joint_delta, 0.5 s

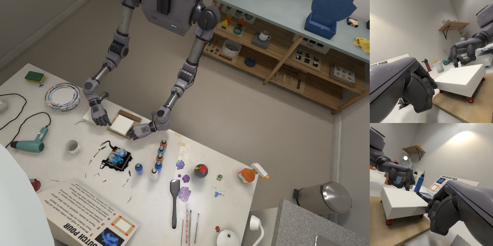R joints 24 2 62 79 -56 -70, 612 -77 795, 25 62 -75, 61 50 61, 0, tips 21 44 80, 20 45 123, 5 43 74, -11 40 67, -27 38 60. L joints 17 -3 72 70 -47 -63, 605 54 795, 34 -57 -75, -67 41 -62, 0, tips 21 -44 80, 21 -49 125, 5 -44 74, -11 -40 66, -27 -38 60. Torso joints 462. Base. Camera 978 414 1914, -47 -7 -88, -41 90 14

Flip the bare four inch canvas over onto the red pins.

R495503507503498502500t500500500i500501501m500500500r500500500l500500500 L493502511501497505500t500500500i501493502m500500500r500500500l500500500 B500500500
